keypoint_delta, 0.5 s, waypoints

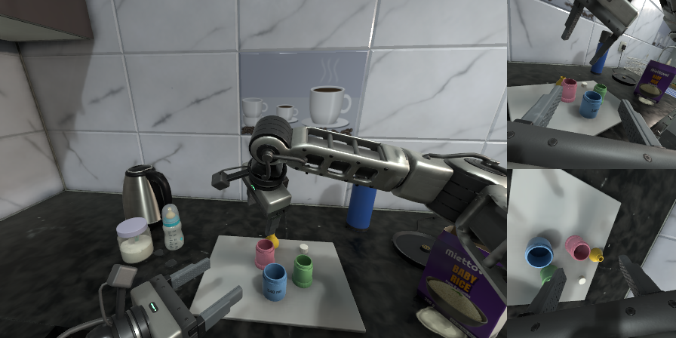R 16 263 416, -6 91 42, -45 -40 80, 77. L -61 308 281, 71 6 71, 71 -3 -71, 81. Base. Camera 440, 0 35 94, 100 0 0

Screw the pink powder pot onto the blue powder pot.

R505567583550485438475561366 L571543554495550491506544489
